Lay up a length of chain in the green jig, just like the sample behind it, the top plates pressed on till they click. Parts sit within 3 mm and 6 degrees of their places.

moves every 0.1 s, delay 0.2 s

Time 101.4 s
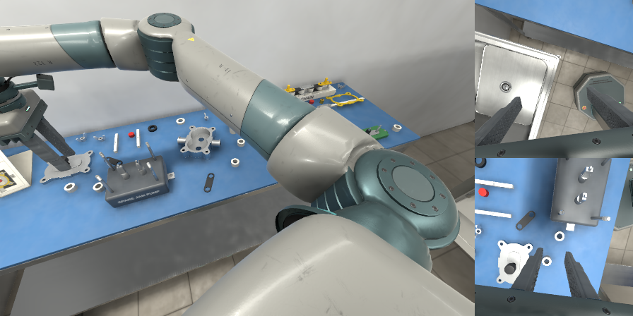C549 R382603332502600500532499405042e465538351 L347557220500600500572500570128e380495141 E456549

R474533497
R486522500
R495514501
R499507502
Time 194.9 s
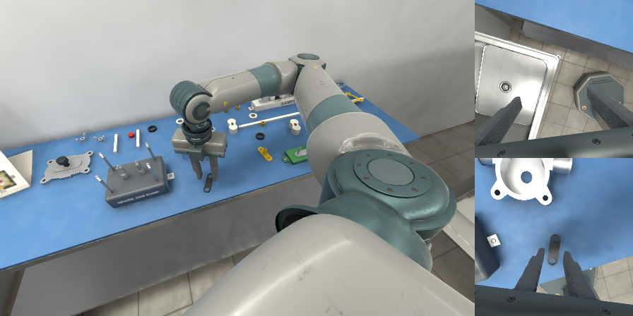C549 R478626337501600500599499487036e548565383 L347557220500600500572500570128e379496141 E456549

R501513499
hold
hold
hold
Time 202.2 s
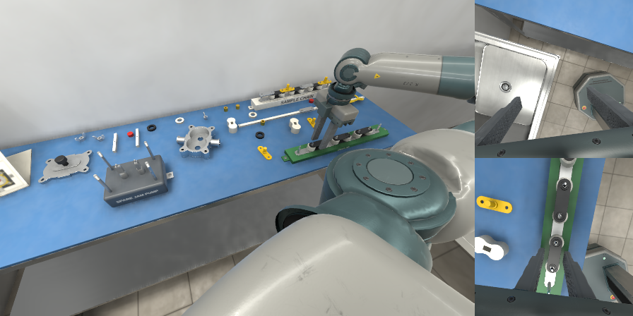C549 R573620372501600500533500405036e638541319 L346555220500600500572500570128e378495142 E456549

R487473498500499501500
R470475496500497500500
R451483495500494500500
R436491495500492500500
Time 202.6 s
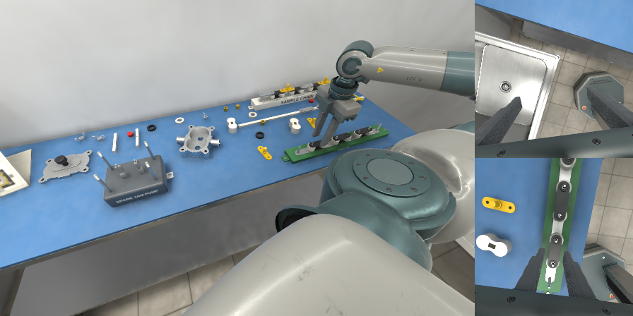C549 R569612371500600500533500406036e637541321 L346555220500600500572500570128e378495142 E456549

R428497494500492500500
R426499494500492500500
R430501493500492500500
R437505494500493501500
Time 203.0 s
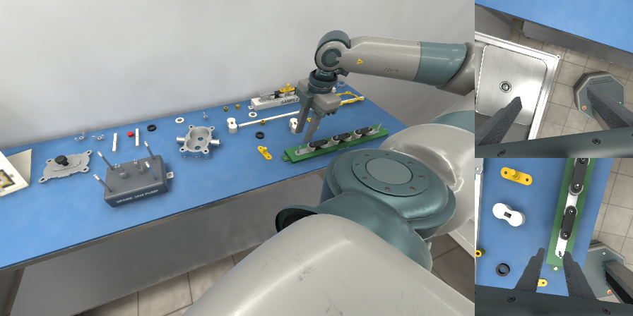C549 R547610370501600500542500409036e626545341 L346556220500600500572500570128e378495142 E456549

R450510495500494501500
R464514496
R479514497
R490511498500499501500
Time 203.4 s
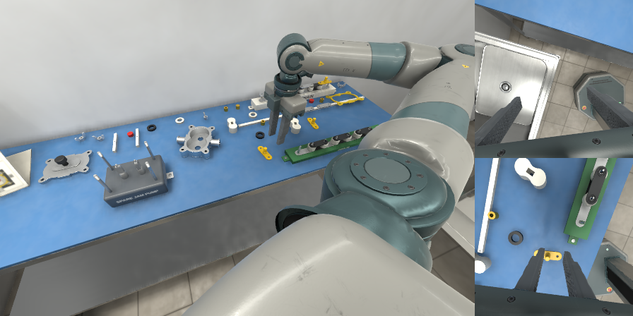C549 R529613368501600500548500412036e612550356 L346556220500600500572500570128e379495142 E456549

R497507499
hold
hold
hold
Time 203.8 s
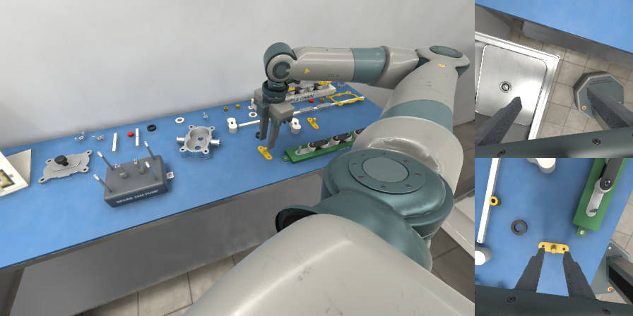C549 R526617368500600500549500413036e610551358 L346555220500600500572500570128e378495142 E456549

hold
R501503499500500500489
R501508499
R501514499500499500500
R500518499
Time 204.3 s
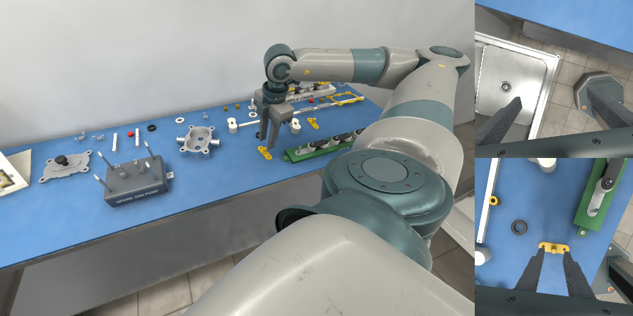C549 R526618368500600500549500413025e610551358 L346555220500600500572500570128e378495142 E456549

R500519499
R501518500
R501514500
R501510499
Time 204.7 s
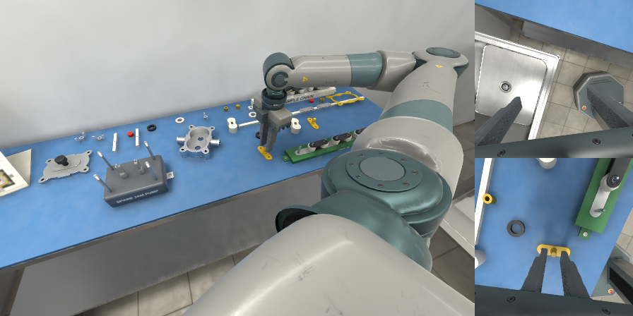C549 R526623368500600500550500413025e610552358 L346555220500600500572500570128e378495142 E456549

hold
hold
hold
hold
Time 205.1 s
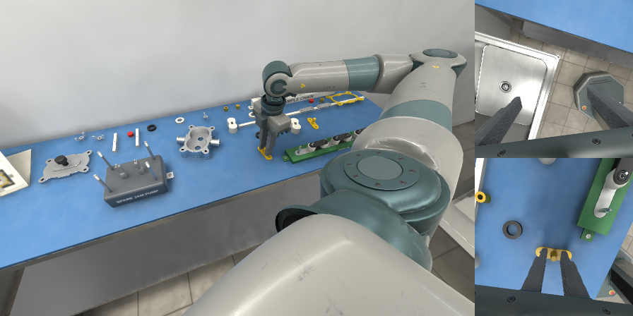C549 R526627368500600500550500413025e610552358 L346555220500600500572500570128e378495142 E456549

R501499500500500500474
hold
hold
hold
hold
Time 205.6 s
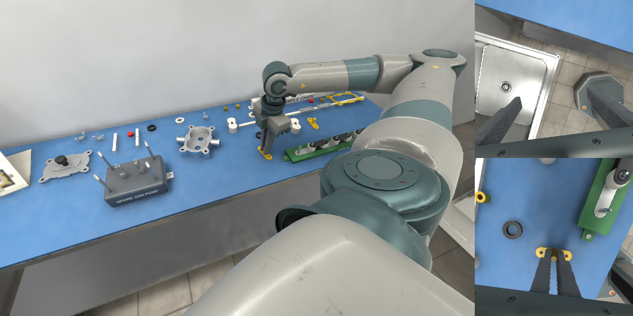C549 R526627368500600500550500413010e610552358 L346555220500600500572500570128e378495142 E456549

hold
R500498499
R500495499
R501486499
R503473500500501500500
R514463502500506500500
R531457506500514500500
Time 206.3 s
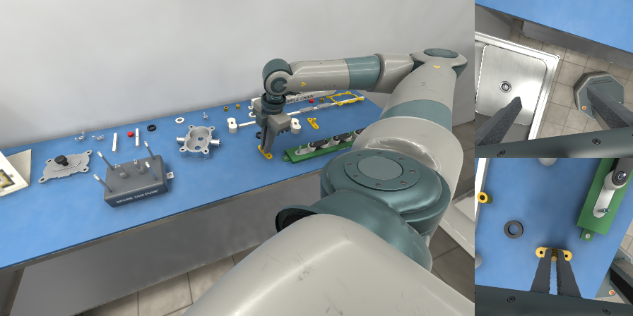C549 R526623368500600500550500413010e610551358 L346555220500600500572500570128e379495142 E456549

R550462510500524500500
R566472514500531500500
R576484516500536500500e546488443
R581492517500538499500e543491440
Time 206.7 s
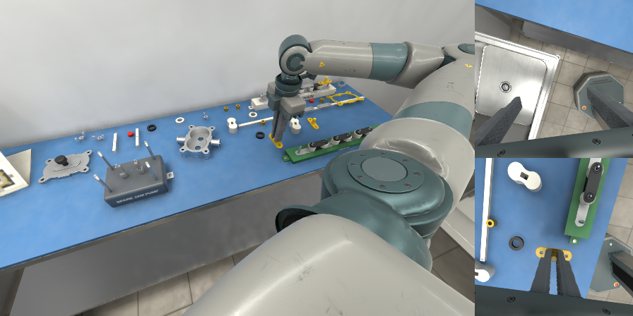C549 R540610371500600500529500404010e621546347 L346555220500600500572500570128e379495141 E456549

R583497517500539500500e538493441 Le499499502
R584498518500539499500e531490444
R583498518501539499500e526490449 Le499497501
R584499518501539499500e520491455
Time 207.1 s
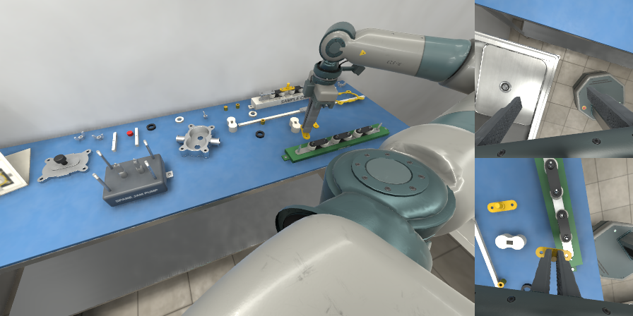C549 R570608378499600499479499402010e635542327 L346555220500600500572500570128e378494142 E456549

R583498518501539499500e516493461
R584499518501539499500e512494468
R583499518501539499500e508495475
R583498518501539499500e506496482
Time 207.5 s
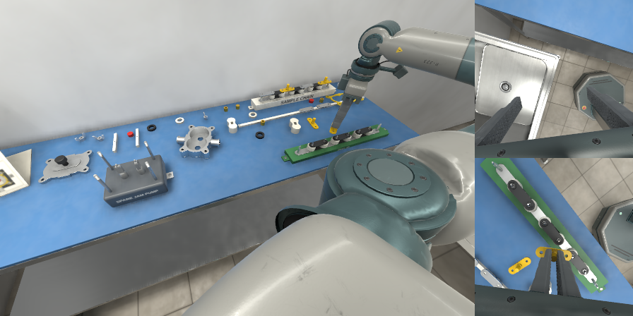C549 R594608384499600499443499418010e641540313 L346555220500600500572500570128e378495142 E456549

R580499517500537499500e503497489
R574498516500534499500e501498495
R561502513501528499500e500499499
R543506510501520499500e500501501
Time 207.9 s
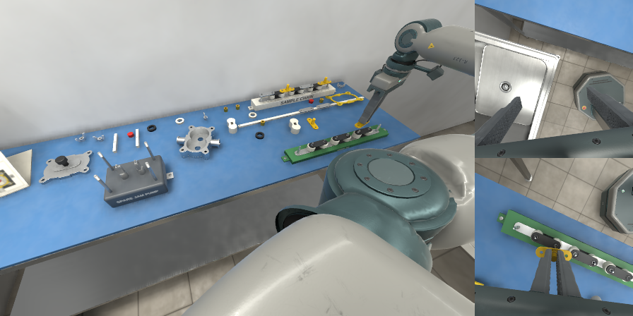C549 R624608390499600499411499454010e642539308 L346555220500600500572500570128e378495142 E456549

R526509506501512499500e500501502
R512509503500506499500e500502503
R504506501 Le500501500
Re500501501
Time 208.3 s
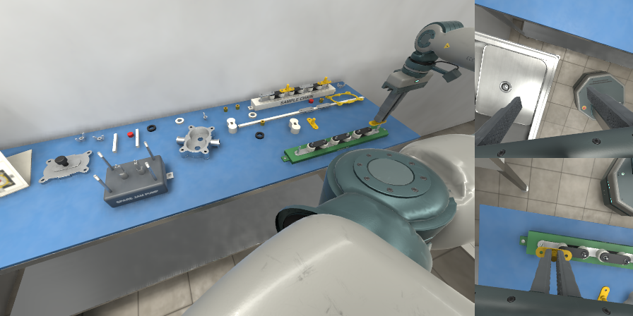C549 R632612392500600500406500467010e642540308 L346556220500600500572500570128e378495142 E456549

R500501499
hold
hold
hold
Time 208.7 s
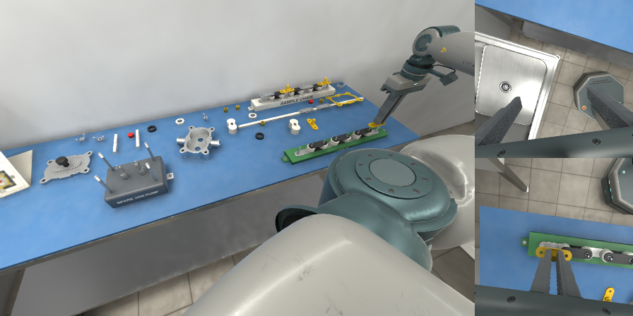C549 R633613393500600500405500468010e642541309 L346557220500600500572500570128e378496142 E456549

hold
R500501498
R500503498500499500500
R500504498
R500504499
R500504499
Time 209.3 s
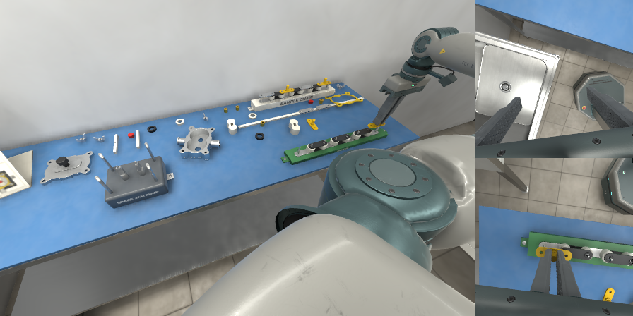C549 R633614393500600500406500467010e642541309 L346557220500600500572500570128e378496142 E456549

R500504499
R500504499
R500504499
R500503499
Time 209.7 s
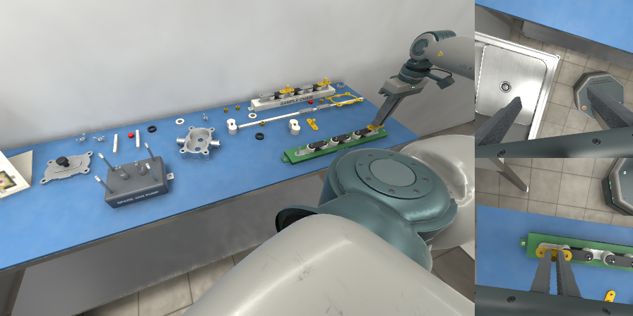C549 R633616393500600500406500467010e642542309 L346557220500600500572500570128e378496142 E456549

R500503499
hold
hold
hold
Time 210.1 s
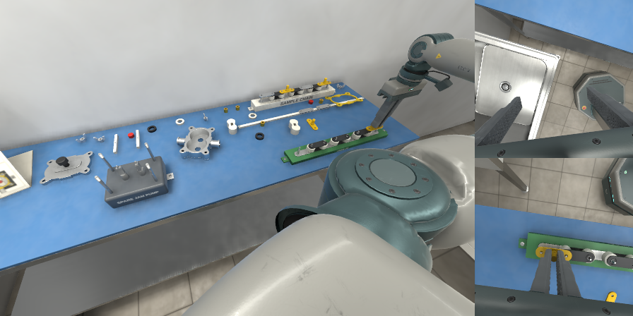C549 R633617393500600500406500467010e642542309 L346557220500600500572500570128e378496142 E456549

hold
R501501499
R501503499
R501505499
R501507499
R501508499
R501510499
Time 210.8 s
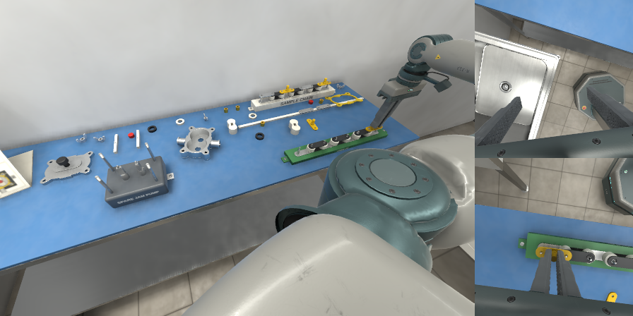C549 R633618393500600500406500467010e642542309 L346557220500600500572500570128e378496142 E456549

R501511499
R501512499
R501513499
R501501501500500500500
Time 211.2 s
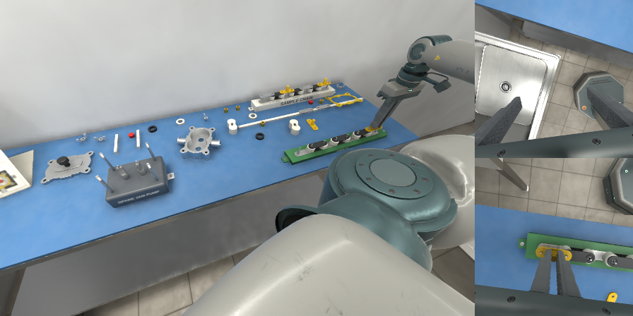C549 R633618393500600501406501467010e643542310 L346557221500600500572500570128e378496143 E456549

R501501500
hold
hold
hold
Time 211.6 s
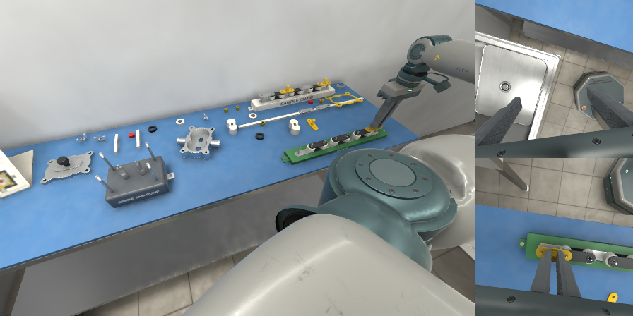C549 R633618393500600500406500467010e642541309 L346557220500600500572500570128e378496142 E456549

hold
R501500499
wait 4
R500499499
hold
hold
hold
R500499499500500500535
hold
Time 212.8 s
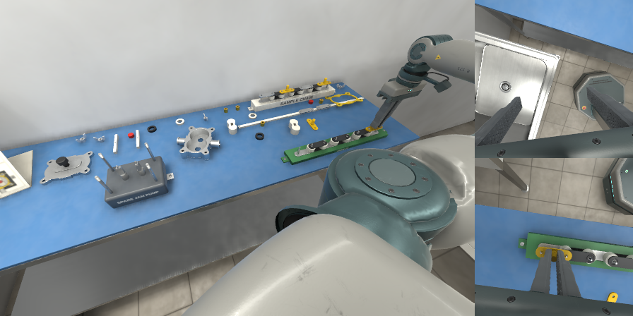C549 R633618393500600500406500467010e642541309 L346557220500600500572500570128e378496142 E456549

hold
hold
hold
R501497498
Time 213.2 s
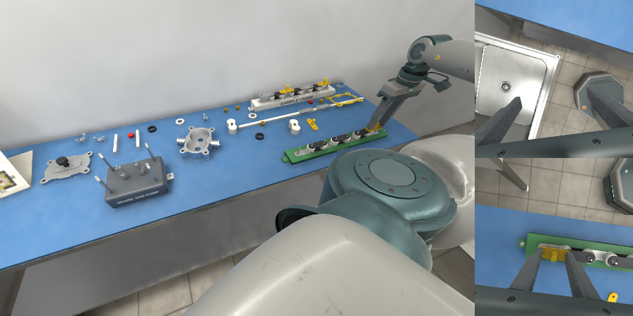C549 R633618393500600500406500467045e642541309 L346557220500600500572500570128e378496142 E456549

R500492499
R499481500500498500500
R495474504500494500500
R488475514500484500500
R480482526500473500500e490502529
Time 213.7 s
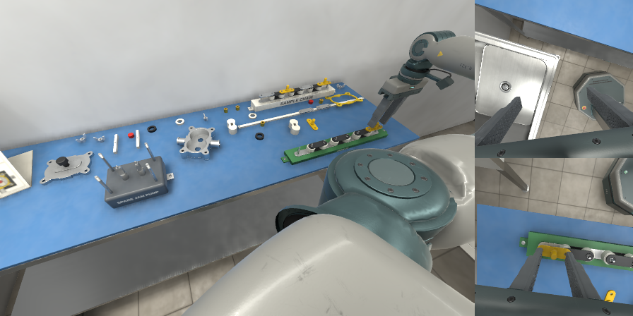C549 R632612394500600500407500463045e642540309 L346557220500600500572500570128e378496142 E456549

R473491537500464500500e485507540 L500500499
R468498543500458500500e481510546
R466502546500455500500
R465503546500454500500
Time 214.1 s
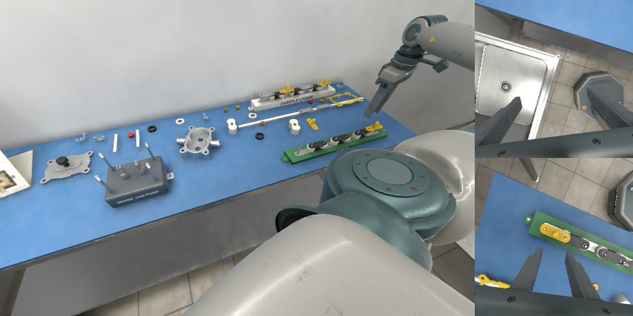C549 R623608406500600500429500429045e638540320 L346556220500600500572500570128e378495142 E456549

R465504545500454500500
R465505545501455500500
R466505545501455500500
R467505544501456499500
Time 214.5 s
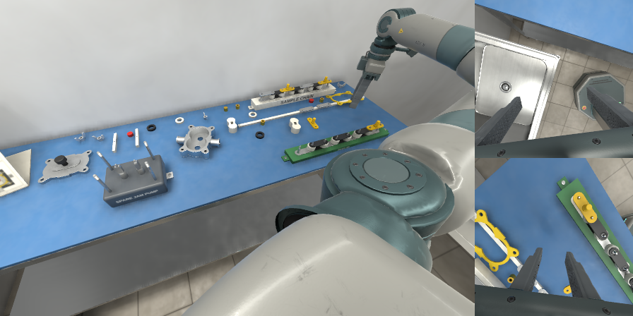C549 R611609421500600499475499403045e629543336 L346555220500600500572500570128e378495142 E456549

R469507540501459499500
R473510535501464499500
R479513527501472500500e475507527
R486514518500481500500e481504519
